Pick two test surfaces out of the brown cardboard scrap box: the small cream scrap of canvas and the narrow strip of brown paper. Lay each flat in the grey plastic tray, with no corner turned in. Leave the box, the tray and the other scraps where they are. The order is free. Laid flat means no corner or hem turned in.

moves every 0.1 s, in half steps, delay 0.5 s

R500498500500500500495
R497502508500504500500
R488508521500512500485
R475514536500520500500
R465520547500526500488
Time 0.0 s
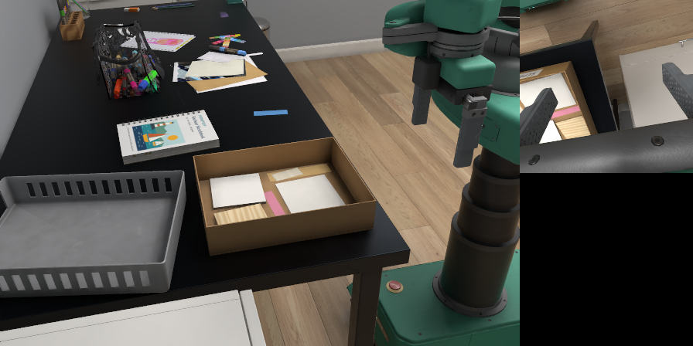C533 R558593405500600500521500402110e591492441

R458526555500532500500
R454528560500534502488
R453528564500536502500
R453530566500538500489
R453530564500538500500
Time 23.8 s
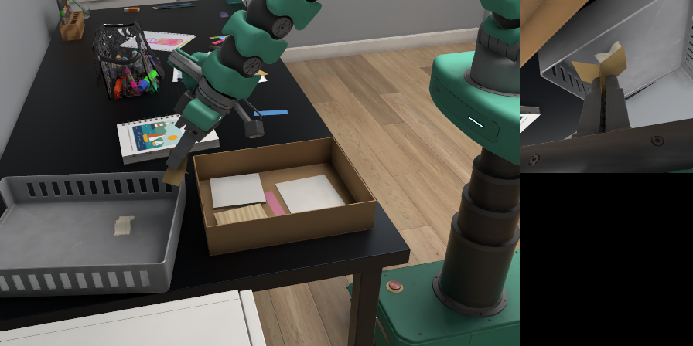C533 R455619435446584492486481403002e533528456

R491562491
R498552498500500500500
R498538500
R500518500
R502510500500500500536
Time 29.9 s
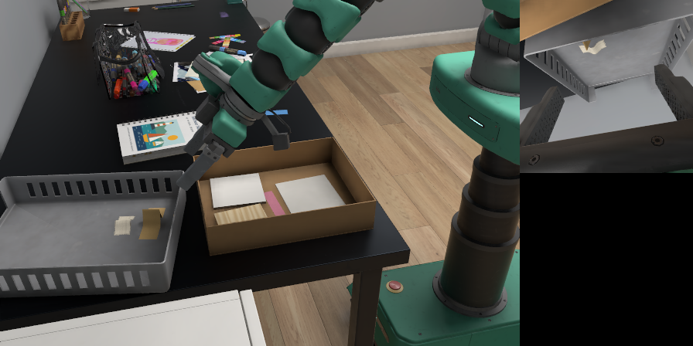C533 R465614427433574498502500400095e552526442

R444548522498502478460
R444550526500502470475
R453540522499502464500
R467532519499502462500
R475528516501502464500
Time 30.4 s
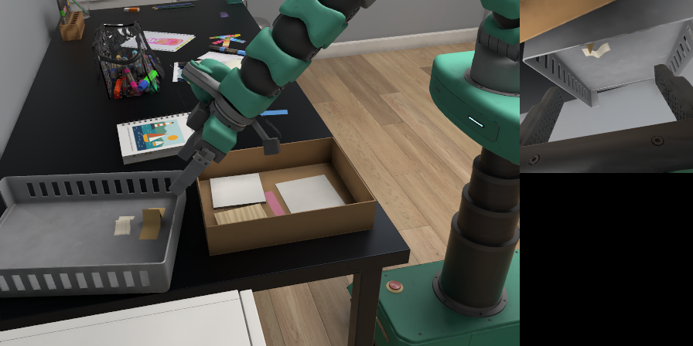C533 R459619430436577499501500400067e543530446

R479522510502500468500
R483524507500500472500
R484532507500502480500
R481544509501502490500
R483554509
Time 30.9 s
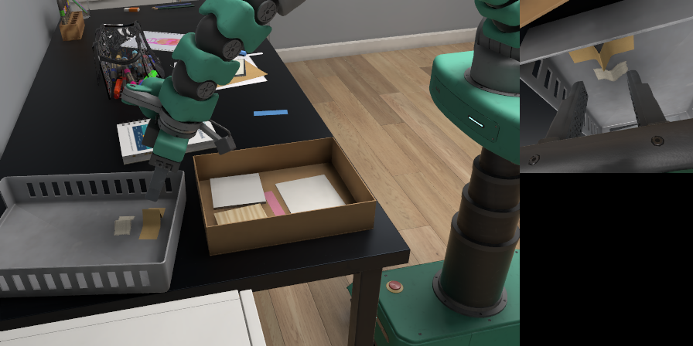C533 R448630434464593500499499400042e519539456

R492546507
R496530502
R500512500
R500504500
R502500500
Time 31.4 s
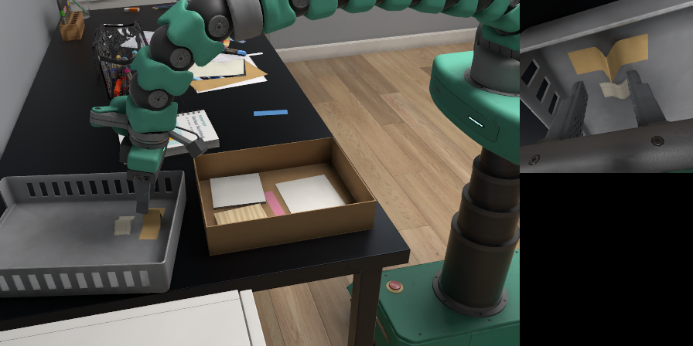C533 R443641436480598501499500400042e509557458

R500502500
R500504500
R500504500
R502504500
R502506500
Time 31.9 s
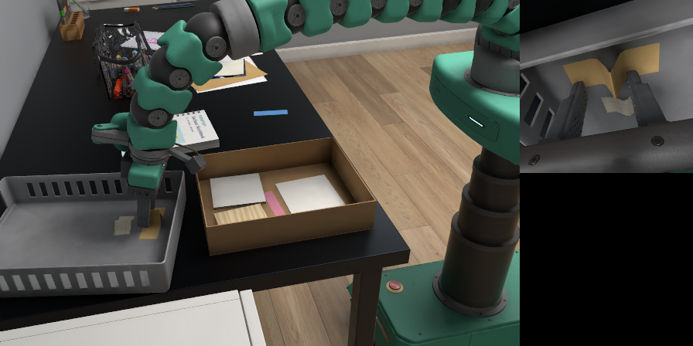C533 R442646436479598501499500400042e508560458

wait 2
R502508500
R502510500500500500516
R502510496
R501512490500500500531
R501510486
R501510486500500498516
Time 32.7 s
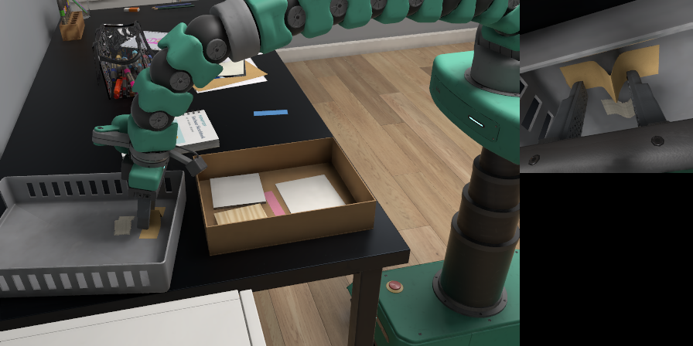C533 R442647436479598500499500400042e508561457

R501510484
R503512488
R505510490
hold
hold
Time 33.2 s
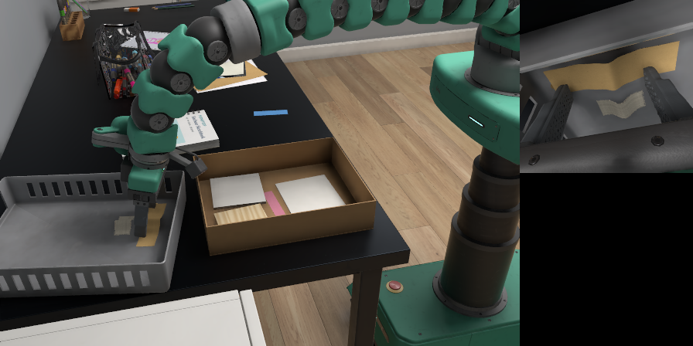C533 R442647434479598500499500400090e508562456

R502512498
hold
hold
R502496500
R504478498
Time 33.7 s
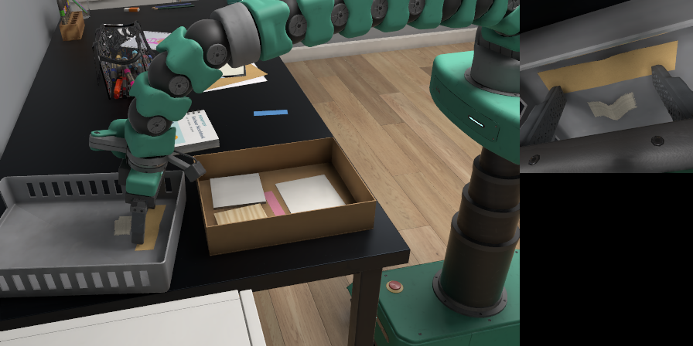C533 R442647432479598500498500400090e508564455

R506460500
R510452499500500502500
R510458499501500510500e519444507
R510464497500500520500
R512466499500498528500
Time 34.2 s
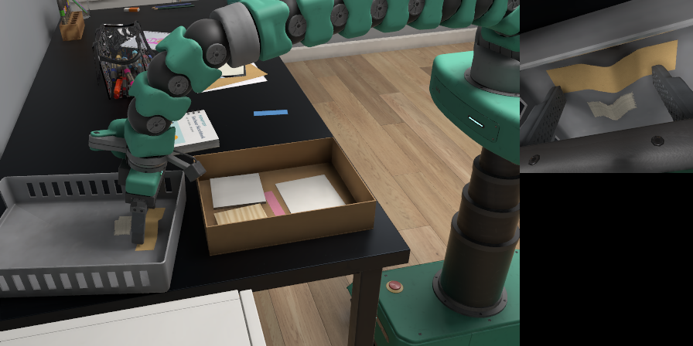C533 R442645432480598500498500400091e508562455

R516462497501498534500
R520456498501500536500
R526450496501500536500
R532440496499500534500
R542436497500500532500
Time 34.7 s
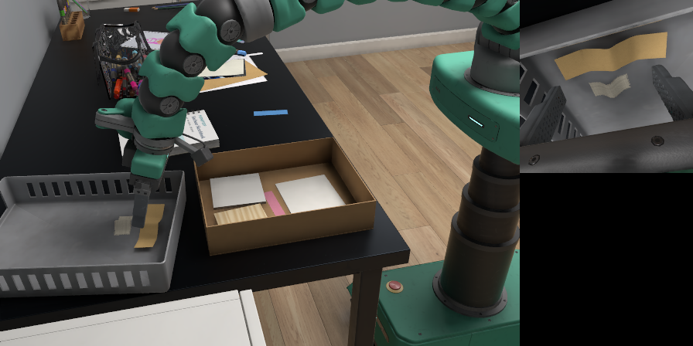C533 R444636432467594500499500400091e515547455

R544436499500500524500
R540442499501500514500
R534454501500500506500
R528464498
R518478499
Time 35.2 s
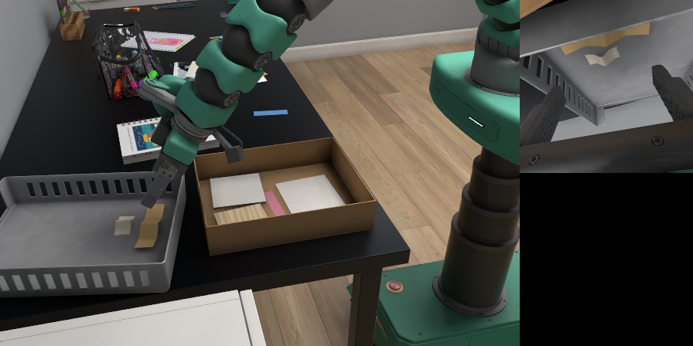C533 R451622432438579501499500400091e535533449

hold
R502494498
hold
hold
hold
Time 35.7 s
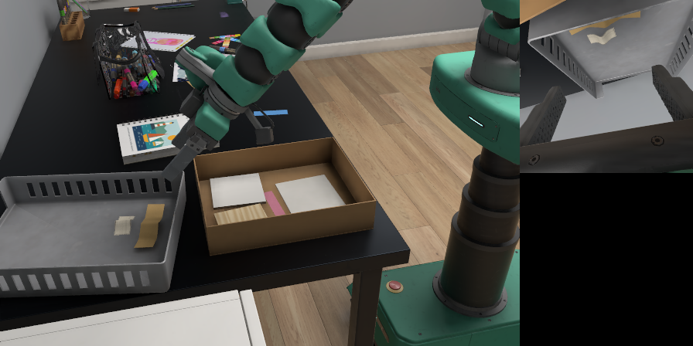C533 R459612432433574501499500400091e547525446

hold
hold
hold
hold
hold
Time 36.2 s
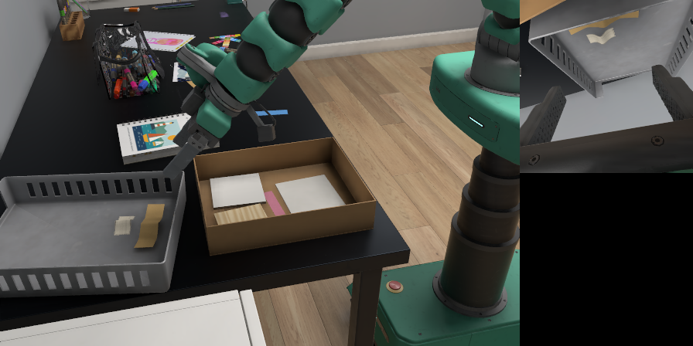C533 R460612432433574501499500400091e547525446

hold
hold
hold
hold
hold
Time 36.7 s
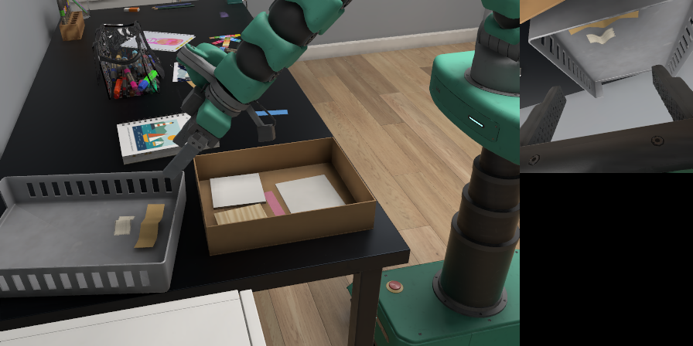C533 R460612432433574501499500400091e547525446

done
